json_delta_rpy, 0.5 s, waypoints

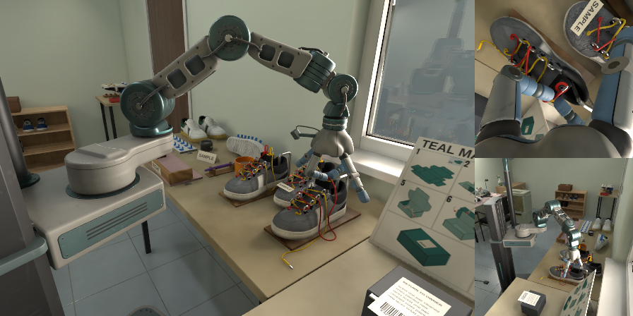R 473 -394 123, 0 0 -100, 88 -48 0, 7, tips 0 -13 128, 124 0 138, 0 13 128, -124 0 138. Base. Camera -229 -583 456, 77 54 -35, 58 -82 0

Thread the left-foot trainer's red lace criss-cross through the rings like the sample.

{"arm": {"position": {"x": 0.0, "y": 0.0, "z": 1.0}, "grip": 0.00, "thumb": {"thumb_x": 0.0, "thumb_y": 5.3, "thumb_z": -1.3}, "index": {"index_x": -0.9, "index_y": 0.0, "index_z": 0.9}, "middle": {"middle_x": 0.0, "middle_y": -6.4, "middle_z": -2.3}, "ring": {"ring_x": 0.8, "ring_y": 0.0, "ring_z": 0.8}}}
